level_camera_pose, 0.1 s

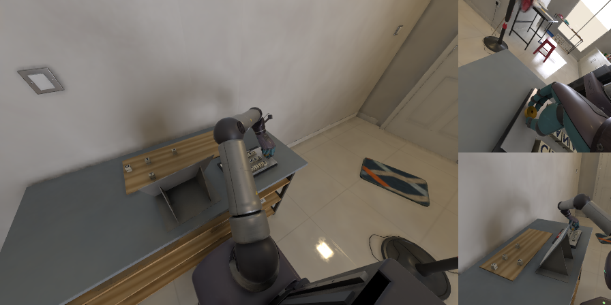R 214 619 619, 1 100 0, 62 0 -79, 18, tips 15 28 125, 25 62 126, 6 61 125, -10 42 56, -22 42 51. Base. Head -31 44. Camera 1410, 0 70 71, 100 0 0
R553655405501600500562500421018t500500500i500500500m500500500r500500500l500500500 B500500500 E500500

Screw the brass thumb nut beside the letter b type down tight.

R554655405500600500524500403003t507522493i498488496m499492496r500500501
